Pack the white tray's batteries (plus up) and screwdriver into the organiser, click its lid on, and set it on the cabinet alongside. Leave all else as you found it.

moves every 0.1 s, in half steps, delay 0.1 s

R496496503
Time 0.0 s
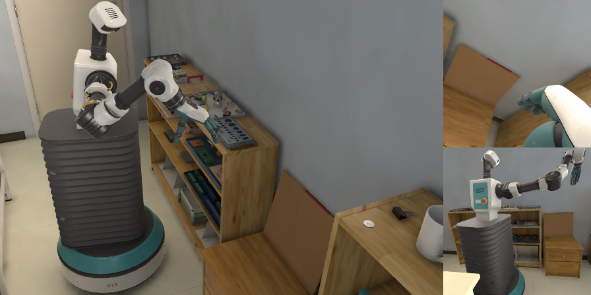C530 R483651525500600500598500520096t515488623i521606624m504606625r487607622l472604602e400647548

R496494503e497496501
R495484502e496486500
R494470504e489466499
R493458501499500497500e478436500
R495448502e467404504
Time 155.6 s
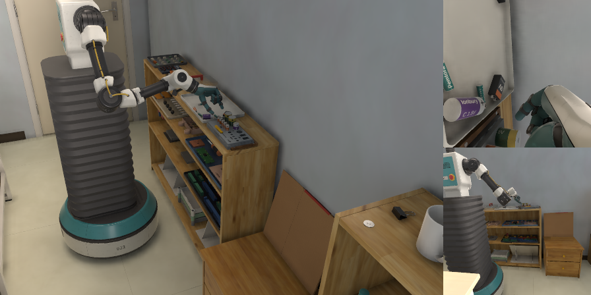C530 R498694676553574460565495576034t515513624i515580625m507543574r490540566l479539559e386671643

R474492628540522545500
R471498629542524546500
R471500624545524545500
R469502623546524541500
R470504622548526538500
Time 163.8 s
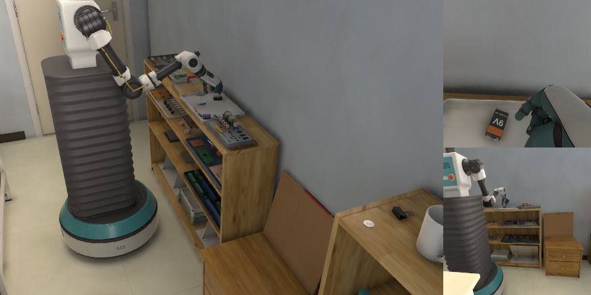C530 R494699734501596529600500495033t515513625i515580626m507543574r490541566l479539560e396681703

B479489529
B469483544
B462478554
B458477558
B460478556
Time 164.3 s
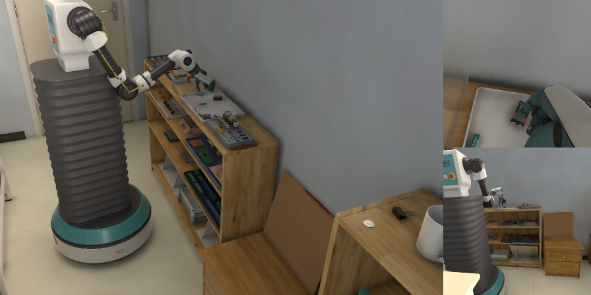C530 R482698742497596529600500509033t515513625i515580626m507543574r490541566l479539560e390682698

R502500505 B465480550
B474485538
B485492523
hold
hold
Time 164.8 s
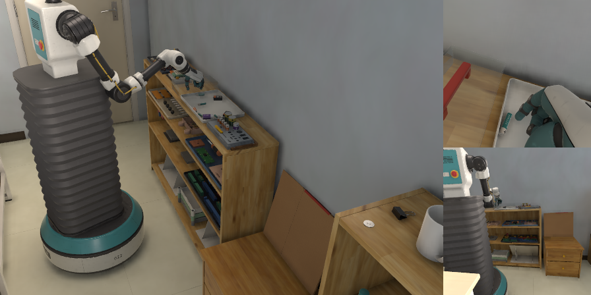C530 R469698747494596529597500523033t515513625i515580626m507543574r490541566l479539560e384681692

hold
hold
hold
hold
hold
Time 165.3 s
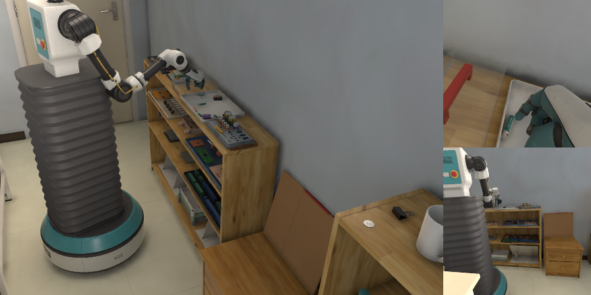C530 R470699748493596528597500522033t515513625i515580626m507543574r490541566l479539560e385681692

hold
hold
R510504507
R523512512
R533524514
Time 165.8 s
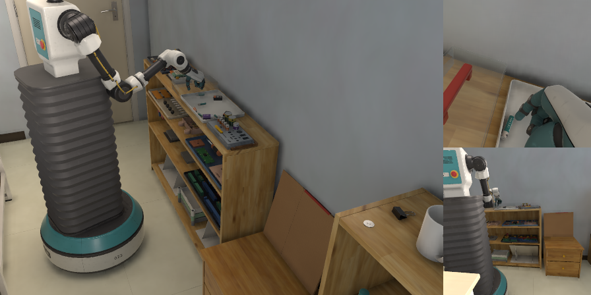C530 R471700749493596528597500522033t515513625i515580626m507543574r490541566l479539560e385681692

R533534514
R520536510
R506530505
R497516501
R496506500
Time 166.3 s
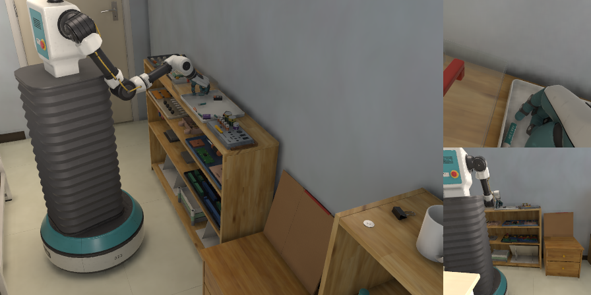C530 R477708751493596528597500523033t515513625i515580626m507543574r490541566l479539560e389679693

hold
hold
Rt500506500i500495500
hold
Rt500506500i500495500
Rt500505500i500493500
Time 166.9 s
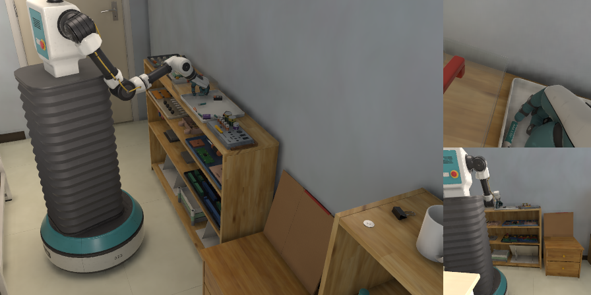C530 R477708751493596528597500522028t515517625i515578626m507543574r490541566l479539560e389679693

Rt500504500i500493500
Rt500501499i500496499
Rt500506499i501493499m500500498r500500499l500500498
Rt500508498i501492498m500500497r500500497
Rt500507499i500494499m500500497l501500497
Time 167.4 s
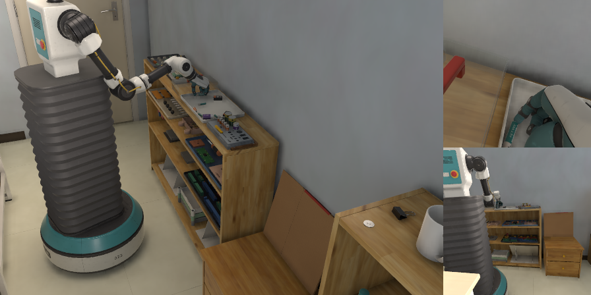C530 R477708751493596528597500522025t515519624i515574626m507543574r490541566l479539560e388679693

R497496501t500505499i500495499m500500497r500500497
R497486501m500500497r500500497l501500498
R498472499r500501498l500501498
R509462487500492500500
R527466464500480500500
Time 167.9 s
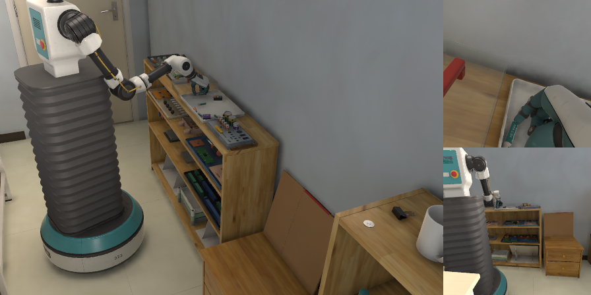C530 R477706751493596528597500522025t515519624i515574625m507544569r490541561l479539556e389679693

R547474441500466500500
R559484427500456500500
R564490420501452498500
R564500422503454499500
R555506431502458501500t501507499i501494499m500500499r499500499l500500499
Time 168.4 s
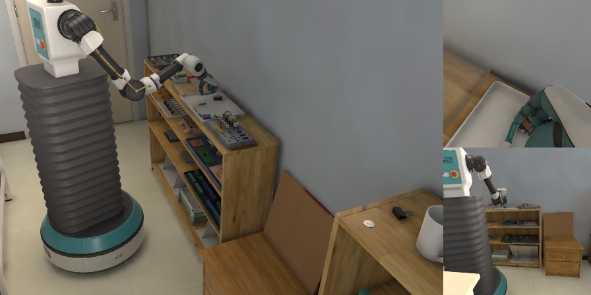C530 R488702738486596525588500548025t515519624i515574625m507544569r490541561l479540555e404674677

R539512448502468501500
R525518468501478498500t501508499i501493499m500501498r500501498l500500498
R510524485m500501498r500501498l500501498
R500520496m500501498
R496510500t500506499i500495499
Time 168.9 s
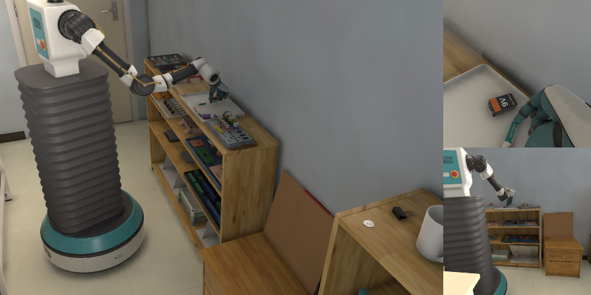C530 R497706726480596522573500568025t515519624i515574625m507544567r490542559l478540553e415666670

Rt500505500m500499500r500500501l501500501
R497498501m500499501
Rm500499502l501499502
Rt500504499i501497500m500500501
Rt500502500i500499500m500501500l500500499
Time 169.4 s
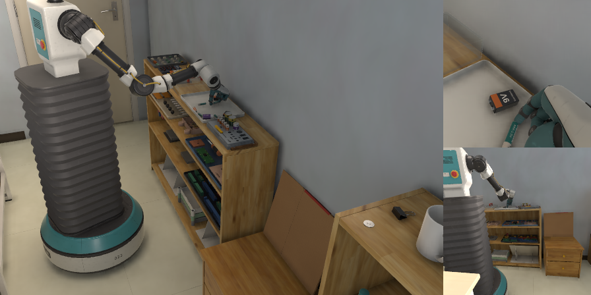C530 R497708726480596522574500568025t515519625i514574625m507544567r490542559l479541554e415666670

Rt500499500i500501500m500500499r500500499
Rt500497500i500503500m500500499
Rt500495500i500505500
Rt500495500i500505500m500500503r500499503l500499502
Rt500497500m500500506r500499505l500499504
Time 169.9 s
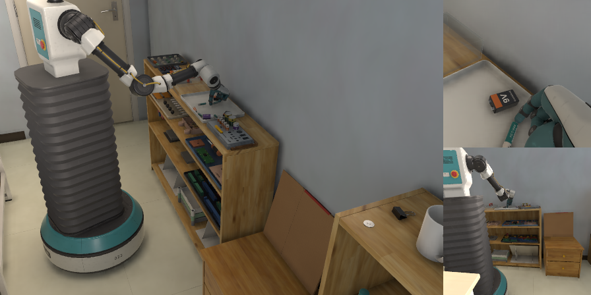C530 R497708726481596522574500568028t515517625i515576625m507544566r490542559l479541553e415666670

hold
R498492499m500500505r500499504l500500503
R496480498498500499500r500500502
R493466492495500497500r500500502l500500502
R483462467486502488500
